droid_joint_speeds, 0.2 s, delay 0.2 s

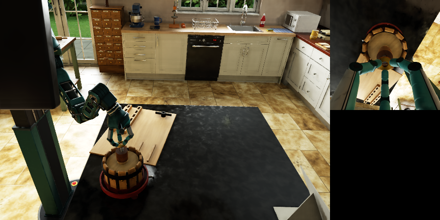R joints 43 58 84 22 -106 159, 515 -348 275, 0 1 -100, -99 15 0, 23, tips 0 -18 152, 19 11 152, -18 10 152. Torso joints 764. Base. Camera 754 -1160 952, -5 85 -53, 100 7 2

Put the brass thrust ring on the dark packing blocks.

[0.00, 0.00, -0.02, 0.00, 0.02, -0.01, 0.94, 0.000, -0.015, 0.010, 0.015, 0.010, 0.017, -0.015, 0.007, 0.018, 0.000, 0.000, 0.000, 0.00]
